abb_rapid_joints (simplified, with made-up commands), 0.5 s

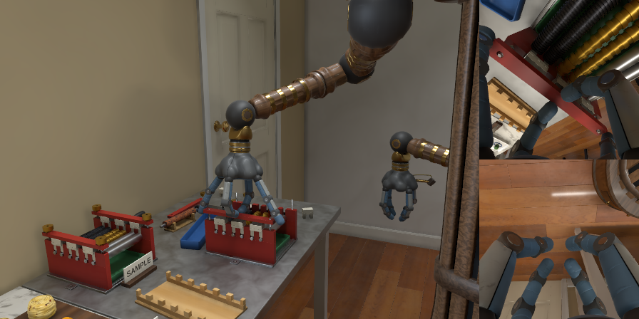R joints -50 -24 51 117 18 -100 -66, 421 -358 725, 0 -1 -100, 32 95 -1, 31, tips 0 -25 178, 26 0 179, 0 26 178, -26 0 179. L joints -49 79 118 129 -69 -69 34, 437 360 892, -8 13 -99, 46 -87 -15, 15, tips 0 17 163, 120 0 175, -1 -18 163, -128 0 172. Torso joints 415. Base. Camera -462 944 1309, 81 -54 -23, -56 -83 -3
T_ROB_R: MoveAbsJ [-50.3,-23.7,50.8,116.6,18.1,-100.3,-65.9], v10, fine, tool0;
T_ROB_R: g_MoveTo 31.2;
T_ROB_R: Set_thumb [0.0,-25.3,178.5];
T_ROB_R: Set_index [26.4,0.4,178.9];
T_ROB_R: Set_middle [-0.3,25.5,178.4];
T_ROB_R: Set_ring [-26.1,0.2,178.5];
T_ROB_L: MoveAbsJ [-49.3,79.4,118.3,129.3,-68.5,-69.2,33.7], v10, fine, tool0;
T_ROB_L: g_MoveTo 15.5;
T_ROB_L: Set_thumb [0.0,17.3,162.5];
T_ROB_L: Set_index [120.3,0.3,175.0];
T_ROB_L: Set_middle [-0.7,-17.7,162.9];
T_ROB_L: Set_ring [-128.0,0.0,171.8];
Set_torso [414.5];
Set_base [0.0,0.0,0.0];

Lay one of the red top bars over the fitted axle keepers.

T_ROB_R: Set_thumb [0.0,-25.6,178.4];
T_ROB_R: Set_index [26.7,0.0,179.1];
T_ROB_R: Set_middle [-0.3,25.4,178.4];
T_ROB_R: Set_ring [-26.0,-0.3,178.7];
T_ROB_L: MoveAbsJ [-49.3,78.7,119.1,128.6,-67.5,-68.8,33.8], v20, fine, tool0;
T_ROB_L: g_MoveTo 0.6;
T_ROB_L: Set_thumb [0.0,11.1,157.7];
T_ROB_L: Set_index [115.4,0.2,177.4];
T_ROB_L: Set_middle [0.6,-6.0,154.0];
T_ROB_L: Set_ring [-129.2,0.0,171.2];
